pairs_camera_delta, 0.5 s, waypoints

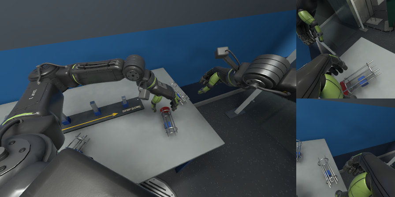R 227 -53 492, -39 46 80, 39 -70 60, 50, tips 15 14 124, 21 80 126, 4 79 125, -12 80 121, -28 82 109. L 68 44 497, 3 72 69, -99 11 -7, 65, tips 15 -7 124, 21 -87 125, 4 -87 125, -13 -87 122, -28 -89 109. Base. Camera 1386, 0 -66 -75

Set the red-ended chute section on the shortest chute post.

R: position x=+0 y=+0 z=+0 rotation rx=+0.0 ry=-0.2 rz=-0.1 grip=+1 thumb thumb_x=+0 thumb_y=-1 thumb_z=+0 middle middle_x=+0 middle_y=+1 middle_z=+1 ring ring_x=+0 ring_y=+0 ring_z=+0 little little_x=+0 little_y=+0 little_z=+0 | L: position x=+30 y=+34 z=+2 rotation rx=+8.2 ry=-0.8 rz=+2.2 grip=+1 thumb thumb_x=+1 thumb_y=+1 thumb_z=+0 index index_x=+0 index_y=+0 index_z=+0 middle middle_x=+0 middle_y=+0 middle_z=+0 ring ring_x=+0 ring_y=+1 ring_z=+0 little little_x=-1 little_y=+0 little_z=+0 | base forward=+0 left=+0 turn_left=+0.0
